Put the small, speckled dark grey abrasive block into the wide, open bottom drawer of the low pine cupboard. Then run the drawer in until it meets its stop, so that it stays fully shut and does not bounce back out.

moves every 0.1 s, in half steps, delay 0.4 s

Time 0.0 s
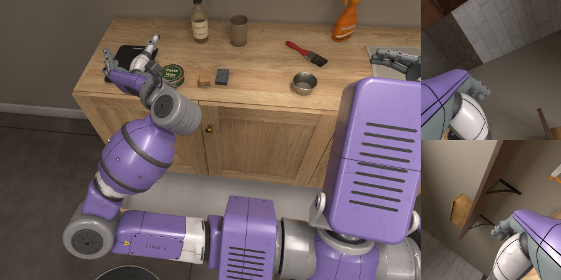C556 R595622371400491496497488599096t515488623i521606624m504606625r487607622e661695314 L451597375496494600596472502096t515512623i521394624m504394625r487393622e433639291

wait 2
Li501500500r500511501
Li502500500m501500500r500542494
Li502500500m502500500r502563467
Lr503549448
Lr502521457
Lr501502478
Lr500500492
Lr500500497
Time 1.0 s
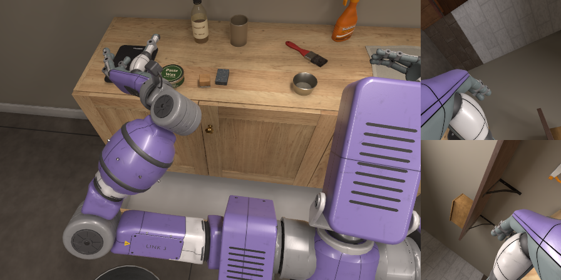C556 R595622371400491496497488599096t515488623i521606624m504606625r487607622e661695314 L451598375496494600596472502096t515512623i523395624m505394625r488439612e433639291

R512500497 L503512512499504502500
R530500495 L507528529496510507500
R542500496 L511544545491514513500
R548500494 L516554556489518515500e493542522
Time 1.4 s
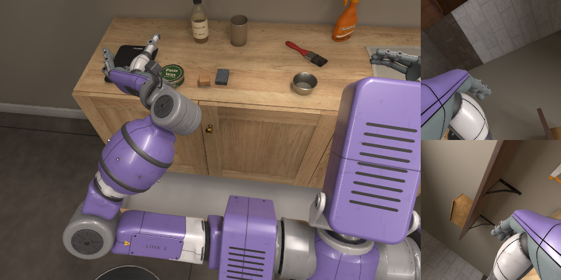C556 R595622371400491496497488599096t515488623i521606624m504606625r487607622e661695314 L451598375496494600596472502096t515512623i523394624m506394625r490460567e433639291

R548500492 L518560562490520517500e494522493
R542500494 L519566565488524519500
R532500494 L520570571486526520500t500499500m500501500
R516500498 L520572573485528520500
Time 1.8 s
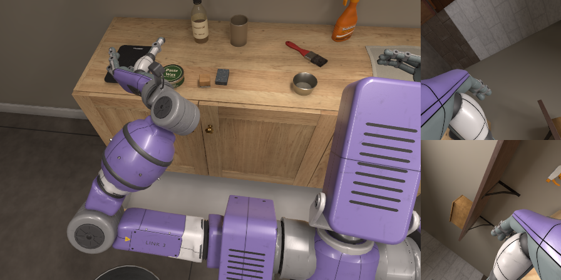C556 R600622371400491496497488599096t515488623i521606624m504606625r487607622e662695312 L453603381503498600597477497096t515512623i523394624m506394625r490460566e432645296

L521568569485526522500
L520564565485526522500
L522560564485528520500i500501500
R500500500 L521556561485528520500
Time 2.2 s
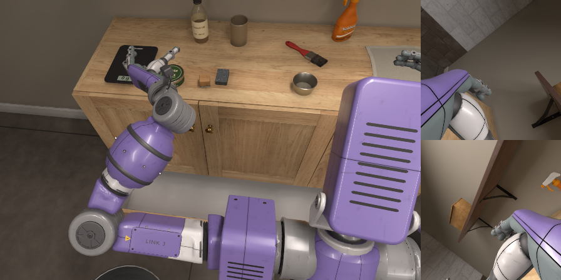C556 R609622369400491496497488599096t515488623i521606624m504606625r487607622e664695309 L458618395520508598598490481096t515512623i523394624m506394625r490460566e432648294

L522552556485526522500
L522548554485526522500
L523544552485526522500
L522540548487528522500
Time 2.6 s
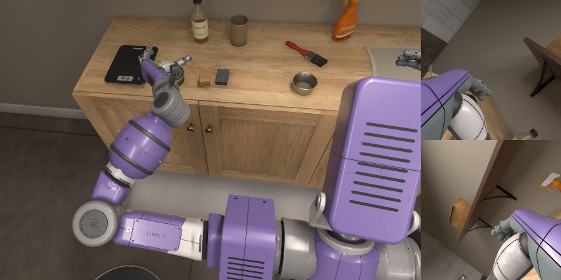C556 R610622369400491496497488599096t515488623i521606624m504606625r487607622e664695309 L464632410537523590592502462096t515511623i523395624m506395625r490460566e432650299

L523538544485528522500
L523534542485526522500
L524532539485526522500
L523526535487526522500
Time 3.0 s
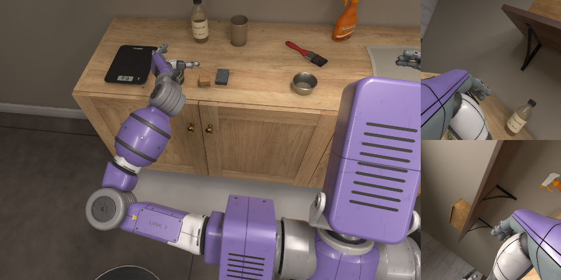C556 R610622369400491496497488599096t515488623i521606624m504606625r487607622e664695309 L469643421548540578582511444096t515511623i523396624m506395625r490460566e434660309

L522524532487526522500
L524522531485528522500
L526522531485528522500
L526522529487526522500
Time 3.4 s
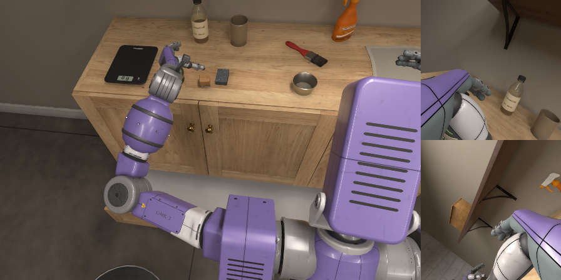C556 R610622369400491496497488599096t515488623i521606624m504606625r487607622e664695309 L474652430555557561566516426096t515511623i523396624m506395625r490460566e439668322

L526524529487526522500
L526524531487526524500
L527526532485528524500
L526530531485528522500
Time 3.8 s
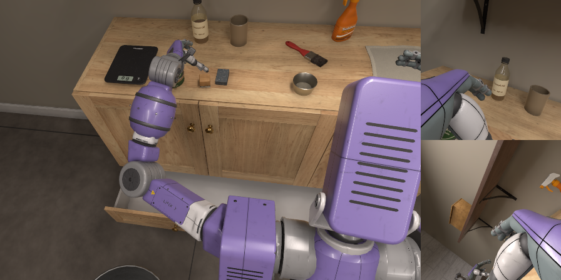C556 R610622369400491496497488599096t515488623i521606624m504606625r487607622e664695309 L480657436555571543546516413096t515511623i523396624m506395625r490460566e446669333

L526532529487526522500
L526534531487524522500
L525534527488522519500
L521530519491518515500
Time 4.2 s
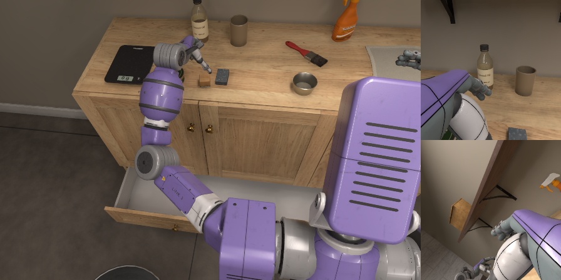C556 R610622369400491496497488599096t515488623i521606624m504606625r487607622e664695309 L486664442548585521522511403096t515511623i523395624m506395625r490460566e458666347

L514522513494512510500
L506510507
L500504502499500502500
hold
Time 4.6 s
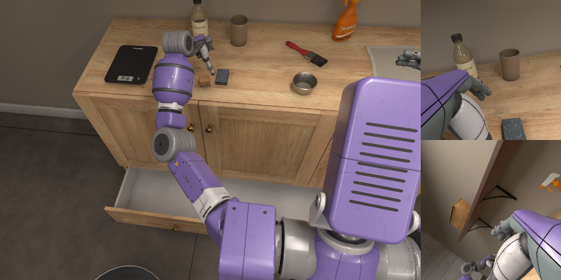C556 R610622369400491496497488599096t515488623i521606624m504606625r487607622e664695309 L491671447539592506505505400096t515511623i523395624m506395625r490460566e467662354

hold
hold
hold
hold
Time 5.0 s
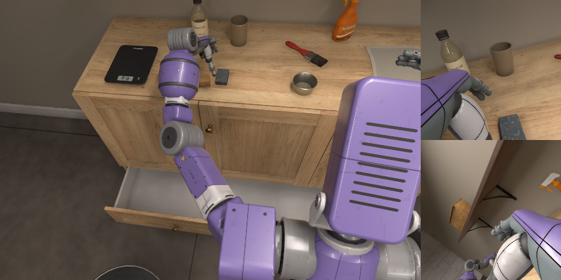C556 R610622369400491496497488599096t515488623i521606624m504606625r487607622e664695309 L492674449534594501499501400096t515511623i523395624m506395625r490460566e471660356

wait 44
L513522501
L525544500
L527554501
L525552502500498500500
L523542500
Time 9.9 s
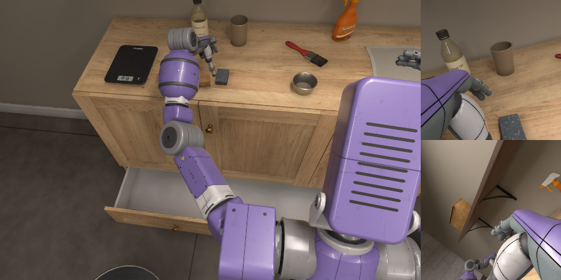C556 R610622369400491496497488599096t515488623i521606624m504606625r487607622e664695309 L492674449534594501500502400096t515511623i523395624m506395625r490460566e471660356

L518534499
L510518500
hold
hold
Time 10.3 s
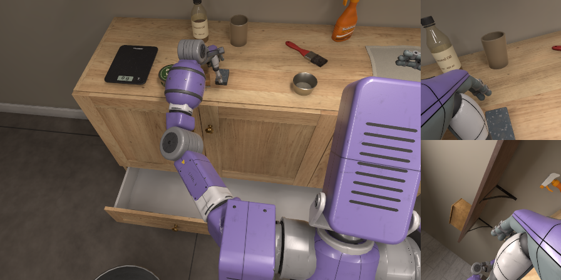C556 R610622369400491496497488599096t515488623i521606624m504606625r487607622e664695309 L498686449534594501500501400096t515511623i523395624m506395625r490460566e470667356

hold
hold
hold
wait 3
L500502500
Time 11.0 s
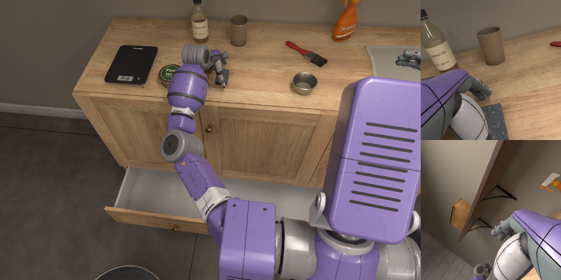C556 R610622369400491496497488599096t515488623i521606624m504606625r487607622e664695309 L500689449534594501500501400096t515511623i523395624m506395625r490460566e470670355

L500508500
L500512500
L500512500
L500512500
L500512500
L500512500
L500512500
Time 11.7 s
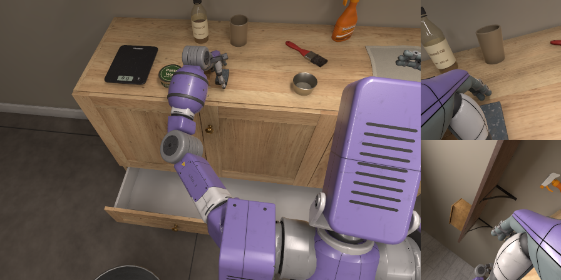C556 R610622369400491496497488599096t515488623i521606624m504606625r487607622e664695309 L500690449534594501500501400096t515511623i523395624m506395625r490460566e469670355

L500500500
hold
hold
hold
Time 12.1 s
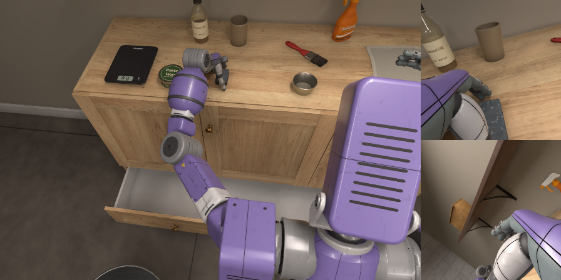C556 R610622369400491496497488599096t515488623i521606624m504606625r487607622e664695309 L500693449534594502500502400096t515511623i523395624m506395625r490460566e469672354

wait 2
L500498500
Lt500492501i500506501m500503500
L500498500t500490501i500509501m500505500
Lt500491501m500505500
Lt500493500i501505500m500505500
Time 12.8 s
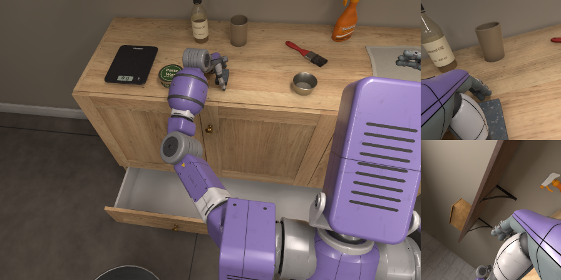C556 R610622369400491496497488599096t515488623i521606624m504606625r487607622e664695309 L500693449534594502500502400096t515511623i523395624m506395625r490460566e469672354

Lt500494500i501505500m500505500
Lt500494500i500505500m500505500
Lt500493500i500505500m500505500
Lt500494500i500505500m500505500
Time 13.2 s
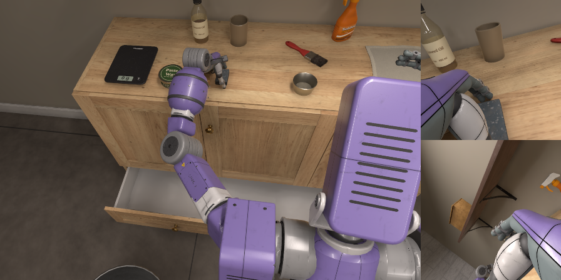C556 R610622369400491496497488599096t515488623i521606624m504606625r487607622e664695309 L500692449534594501500501400084t515501624i523404625m506400625r490460566e469671354

Lt500495500i500505500m500505500
Lt500501500i500501500m500505500
Lt500495500i500503500m500502500r500500499
Lt500485500i499506501m500505500r500500497
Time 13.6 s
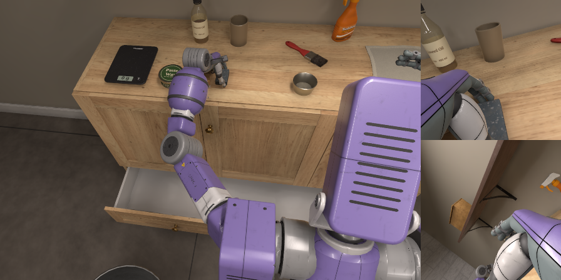C556 R610622369400491496497488599096t515488623i521606624m504606625r487607622e664695309 L500692449534594501500501400072t515494624i524410625m506406625r490460566e469671355

Lt501476498i499510500m500508499
Lt501476498i499511500m500510499r500500497
Li499512499m500511499r500500497
Lr500500497
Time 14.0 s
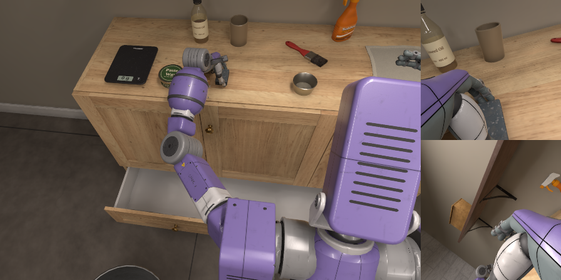C556 R610622369400491496497488599096t515488623i521606624m504606625r487607622e664695309 L500692449534594501500501400068t515494624i524412625m506409625r490460566e469671355

Lr500500497
Lr500499497
hold
L500496500r500499498
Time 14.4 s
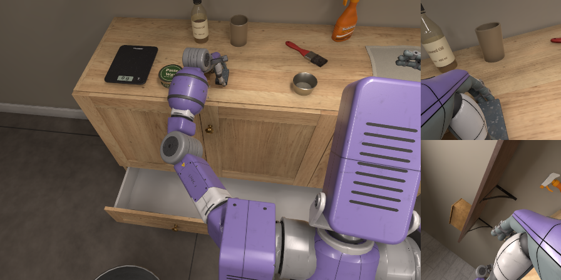C556 R610622369400491496497488599096t515488623i521606624m504606625r487607622e664695309 L500692449534594501500501400066t515491625i524412625m506409625r490460562e469671355

L495476497502500500500
L490452494r500499498
L490434478502504500500
L497432455500508498500
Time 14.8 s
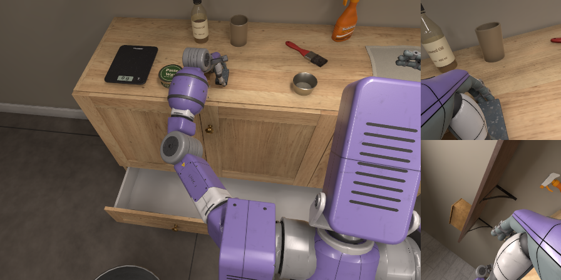C556 R610622369400491496497488599096t515488623i521606624m504606625r487607622e664695309 L500692449534594501500501400066t515491625i524412625m506409625r490459558e469671355

L507452428499512494500t501477497r500499499
L518474409500514492500
L526490399498516492500
L529494396498518492500
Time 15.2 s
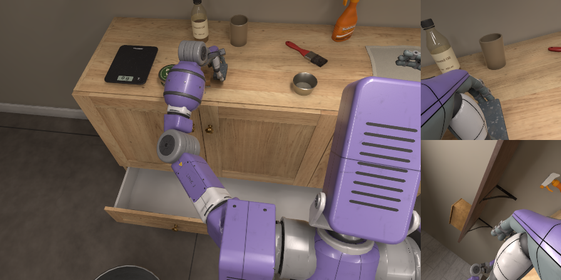C556 R610622369400491496497488599096t515488623i521606624m504606625r487607622e664695309 L499682446534594502499502400066t515492625i524412625m506409625r490458556e468668354

L531496395498518492500
L530500398498516492500
L530504400496516493500
L534512399496518493500
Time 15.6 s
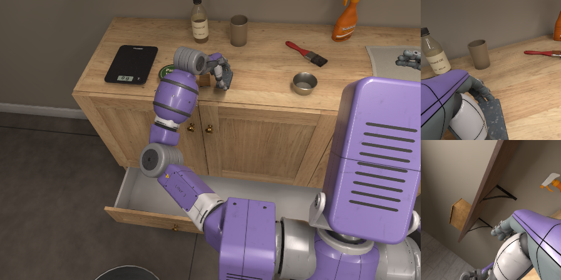C556 R610622369400491496497488599096t515488623i521606624m504606625r487607622e664695309 L503676426539592498488503401066t515491624i523412625m506409625r490457555e456670345

L536526406498516490500
L540542412495516489500
L541560424495514489500
L542576438496510491500
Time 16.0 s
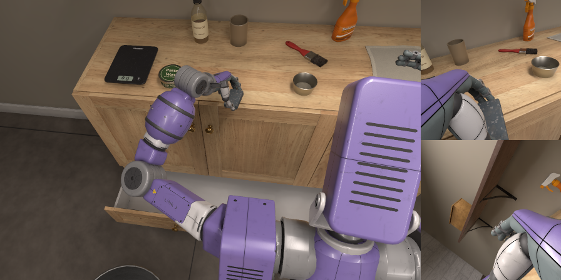C556 R610622369400491496497488599096t515488623i521606624m504606625r487607622e664695309 L510676404543590493477503403066t515491624i523412625m506409625r490457555e445671332

L540586455496508491500
L538592470496506491500
L538600478496504493500
L537600484496504493500
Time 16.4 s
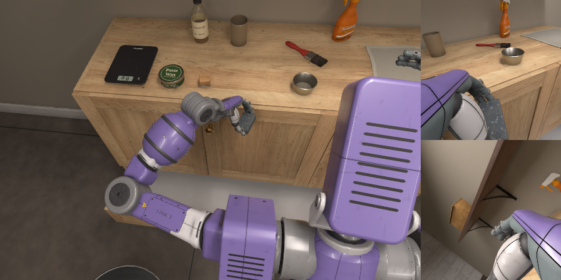C556 R610622369400491496497488599096t515488623i521606624m504606625r487607622e664695309 L518687386548587486467503406066t515491624i523412625m506409625r490457555e438669319

L538600486496504493500
L536598489496502493500
L538600488497502495500e521556509
L539600490497504495500e525558510
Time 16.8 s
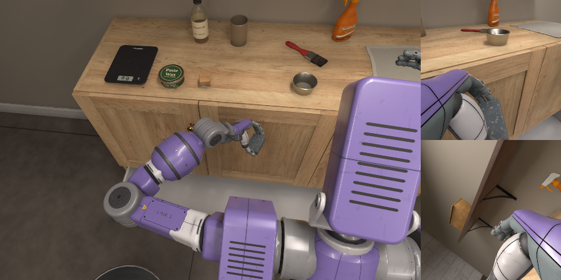C556 R610622369400491496497488599096t515488623i521606624m504606625r487607622e664695309 L527707379552583482464502407066t515491624i523412625m506409625r490457555e436672315

L541598492499504494500
L540596494497504495500
L542598494497504495500
L544598493497504495500
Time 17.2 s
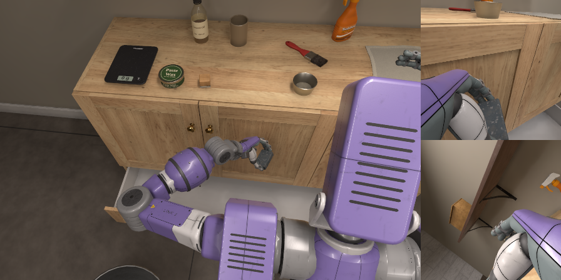C556 R610622369400491496497488599096t515488623i521606624m504606625r487607622e664695309 L535729376556580478461501408066t515491624i523412625m506409625r490457555e440684317

L542592496499504496500
L540586496499504496500
L531564499497502497500
L522546499498502499500
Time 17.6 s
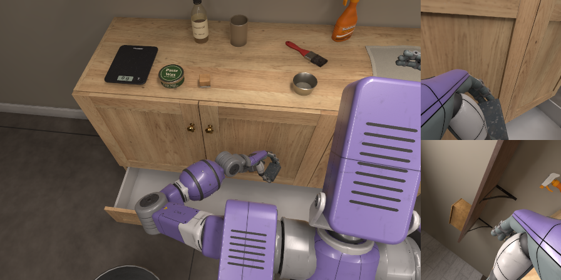C556 R610622369400491496497488599096t515488623i521606624m504606625r487607622e664695309 L545750375558577474458501409066t515491624i523412625m506409625r490457555e448698319

L512526499
hold
hold
hold
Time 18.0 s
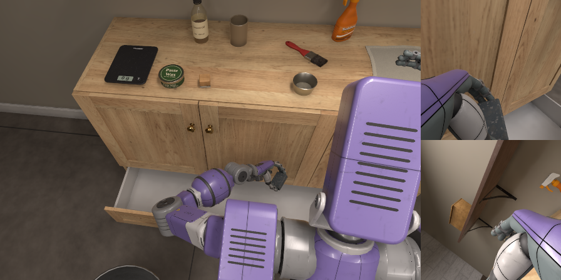C556 R610622369400491496497488599096t515488623i521606624m504606625r487607622e664695309 L553767374560574470456500410066t515491624i523412625m506409625r490457555e457709320

hold
hold
R500506500 L500504500
R500516502e504514499 L500514500e499514502
R500526502e508524500 L500526500e496528501
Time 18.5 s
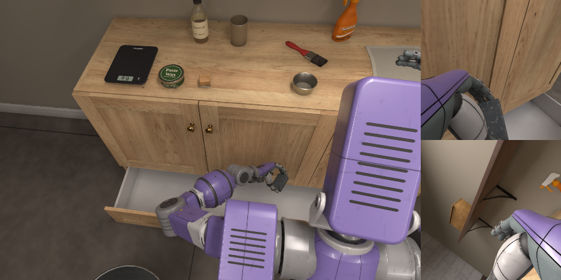C556 R610622369400491496497488599096t515488623i521606624m504606625r487607622e664695309 L553769374560575470455500411066t515491624i523412625m506409625r490457555e459711320

R500536502e509534502 L500536500e496540501
R500542502e508542500 L500542500e498544500
R500550502498500500500e506548499 L500550500e500546502
R500552502e504550499 L498552500e500546502
R500546502e506546500 L500546500e499546502
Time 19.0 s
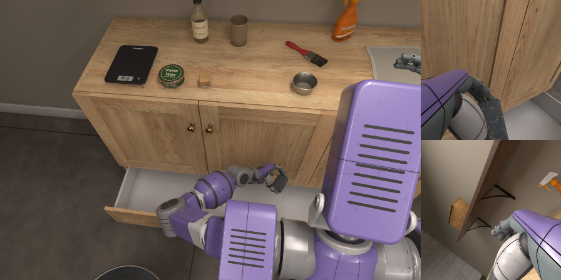C556 R610626370400491496497488599096t515488623i521606624m504606625r487607622e665700309 L553773374560575470455500411066t515491624i523412625m506409625r490457555e459717321

R500542500e507544504 L500540500e497544503
R500540500e507542504 L500540500e495542503
R500540500e508542506 L500540500e495544503
R500540500e508542506 L500538502e495544503
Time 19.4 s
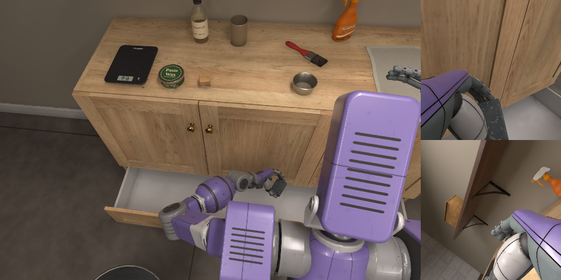C556 R610636370400491496497489599096t515488623i521606624m504606625r487607622e666708309 L553783374560575470455500411066t515491624i523412625m506409625r490457555e459724321

R500538500e506542509 L500538500e495544503
R500540500e506544507 L500540500498500499500e495544503
R500540500e508542506 L500540500e495544503
R500540500e508542506 L500540500500500500500e495544503
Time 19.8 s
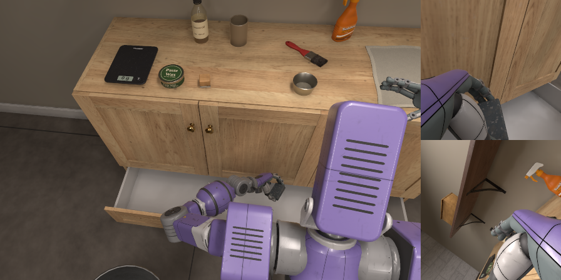C556 R610645370400491496497489599096t515488623i521606624m504606625r487607622e667718310 L553792374560575470455500411066t515491624i523412625m506409625r490457555e458734322

R500542498e508544506 L500542500e495544503
R500540498e506544507 L500542502e495544503
R500538500e506542507 L500538502e497542503
R500534500e505538505 L500534500e496538501
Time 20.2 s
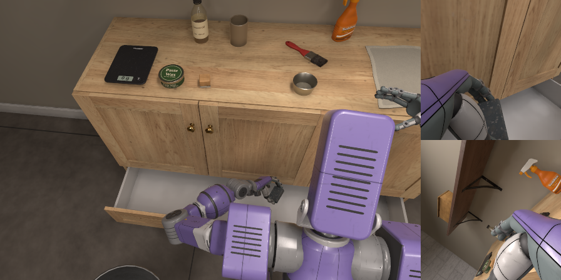C556 R610654370400491496497489599096t515488623i521606624m504606625r487607622e669727311 L554801374560574470455499411066t515491624i523412625m506409625r490457555e458744323

R500534498e505536503 L500534500e496536501
R500536498502500500500e505536503 L500534500e497536503
R500536498e505538503 L500534502502500500500e497536503
R500540498e502540501 L500538502e499536502
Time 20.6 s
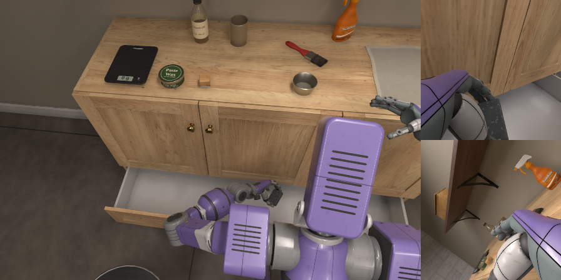C556 R610663370400491496497489599096t515488623i521606624m504606625r487607622e670736312 L554810374560574470455500410066t515491624i523412625m506409625r490457555e457753323

R500538498e502538500 L498536500e499534502
R501534498e502534500 L500534500i500512500e498530500
R499530496e502530500 L500530500e499528502
R500522498e502522500 L500522498e500520500
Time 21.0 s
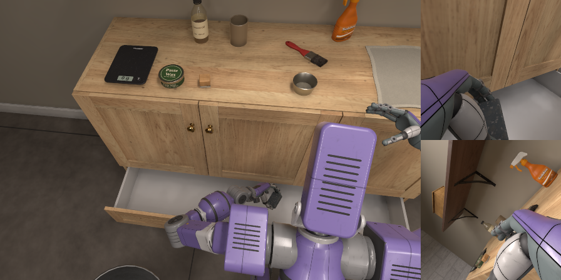C556 R610670370400491496497488599096t515488623i521606624m504606625r487607622e672744313 L554817374560574470455500410066t515491624i523412625m506409625r490457555e456761324

R500514498 L500514498
L500506500
R500502500 L500502500
hold
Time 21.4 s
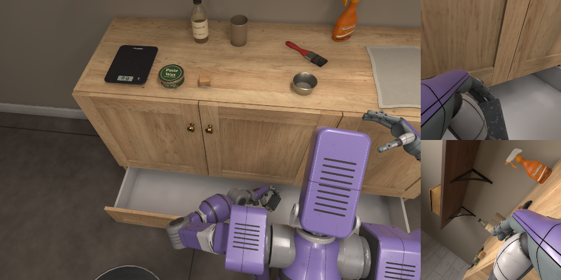C556 R610678369400491496497488599096t515488623i521606624m504606625r487607622e672752313 L554825374560574470455500411066t515491624i524412625m506409625r490457555e456768324

hold
L497524505502494508500
L494550510502490516500t502481498i500510500m499509499
L492570510501486522500t502484499i500508501m499507500
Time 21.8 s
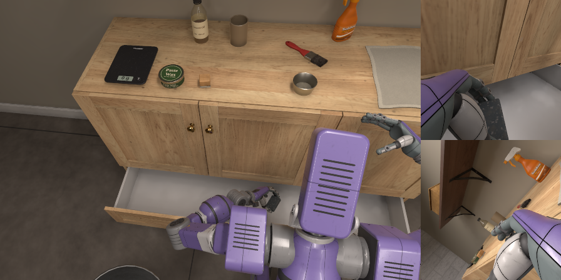C556 R610680369400491496497488599096t515488623i521606624m504606625r487607622e672754312 L553827374560574470455500411066t515491624i524412625m506409625r490457555e456770324

L493582512502484526500t502486499m499506500
L498592507503482528500t501487499i500507500
L501592504504482526500t500489500m500505500
L504592509503486520500
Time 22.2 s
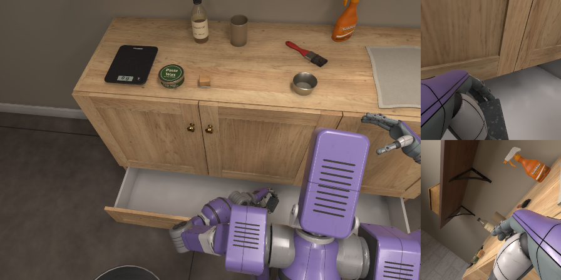C556 R610680369400491496497488599096t515488623i521606624m504606625r487607622e672754312 L552834375555579474460498408066t515491624i524412625m506409625r490457555e459773322

L506588525501492514500t500489499i500506500
L509572551502496508500t501489499
L509552570m500504499
L510548572t501490500
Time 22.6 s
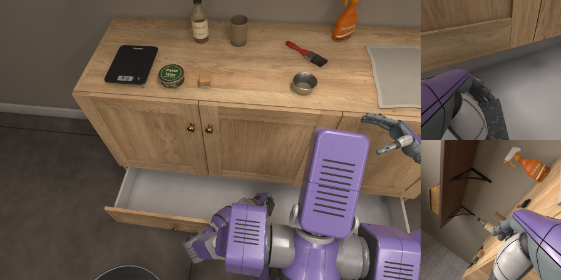C556 R610680369400491496497488599096t515488623i521606624m504606625r487607622e672754312 L552854377543589482472493404067t515492624i524412625m505409626r490457555e470784315

L506546558i499505500m500504500
L502540541
L498534525
L497520511
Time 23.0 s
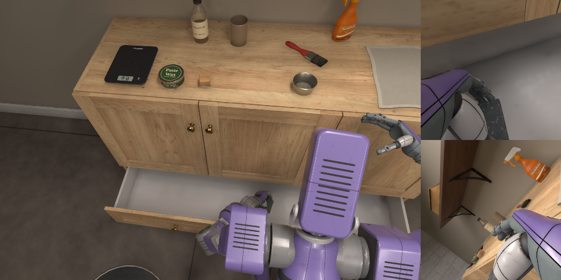C556 R610680369400491496497488599096t515488623i521606624m504606625r487607622e672754312 L553869389539590483475493403067t515492624i524412625m506409625r490457555e483788323

L499506504
hold
hold
Lt500491500
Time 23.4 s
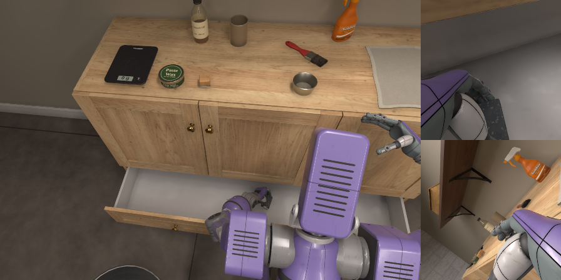C556 R610680369400491496497488599096t515488623i521606624m504606625r487607622e672754312 L554877397539591483475493403067t515492624i524412625m506409626r490457555e491787335

L500504500t500492500m500503500r500500501
L502508500i500504501
L502510500t500493500
L502510500i500504500r500500501
L504512499
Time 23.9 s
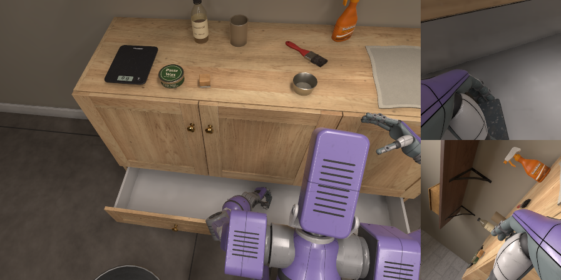C556 R610680369400491496497488599096t515488623i521606624m504606625r487607622e672754312 L554878397539591483475493403067t515492624i524412625m506409626r490457555e492786336

L503512497m500502500r500501501e508496515
L500498498m499500501r500501501e498500499
hold
hold
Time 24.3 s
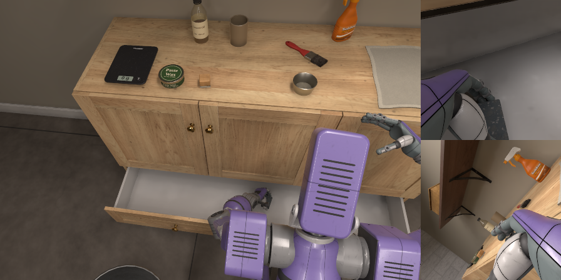C556 R610680369400491496497488599096t515488623i521606624m504606625r487607622e672754312 L554879397539591484475493403067t515493624i524412626m506410625r490457557e494786337

hold
hold
hold
L500502498t501495500i500502500m500502500
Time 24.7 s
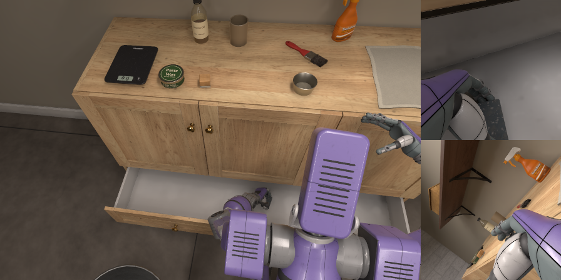C556 R610680369400491496497488599096t515488623i521606624m504606625r487607622e672754312 L554879397539591484476493403068t515493624i524412625m505409625r490458558e494786337

L499502496t500499500i500501500m500501500
Lt500501500i500499500m500499500
Lt500502500i500499500m500499500
Lt500502500i500498500m500498500
Lt500503500i500497500m500497500
Lt500508500i500494500m500493500r500501502
Lt500509500i500493500m500489500r500501505
